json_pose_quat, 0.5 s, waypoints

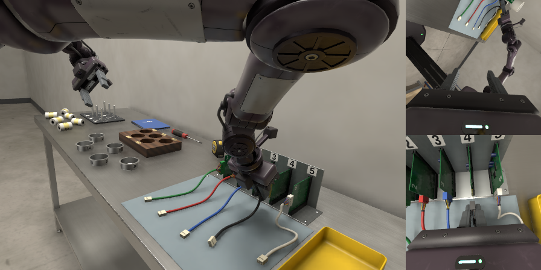R 466 -545 60, 47 -34 -81, -59 -80 0, 9. L 505 -52 268, -64 -64 -43, 14 -65 75, 63. Camera -124 -493 378, 94 18 -29, 21 -98 6
{"right": {"position": [0.466, -0.545, 0.060], "rotation": [0.094, 0.904, -0.298, 0.291], "gripper": 0.009}, "left": {"position": [0.505, -0.052, 0.268], "rotation": [0.413, 0.842, -0.081, -0.338], "gripper": 0.063}}

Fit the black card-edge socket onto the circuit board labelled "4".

{"right": {"position": [0.479, -0.554, 0.051], "rotation": [0.094, 0.904, -0.297, 0.292], "gripper": 0.000}}
